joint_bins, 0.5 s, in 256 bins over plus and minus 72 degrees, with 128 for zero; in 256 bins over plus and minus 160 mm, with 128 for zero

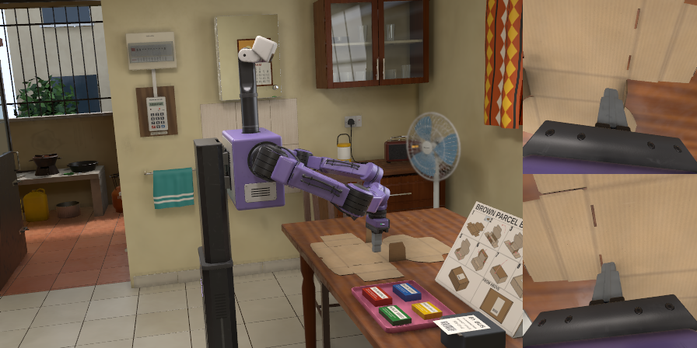R joints 63 23 95 83 -81 -101 88, 493 -59 807, -4 -2 -100, -7 100 -2, 0. L joints 68 29 99 81 -74 -104 80, 539 117 853, -4 0 -100, 7 100 0, 0. Torso joints 783. Base. Camera -240 -1903 1476, 16 97 -18, 98 -17 -6

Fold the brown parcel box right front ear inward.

122 165 123 174 121 129 140 0 120 146 121 169 118 133 151 0 129 128 128 128
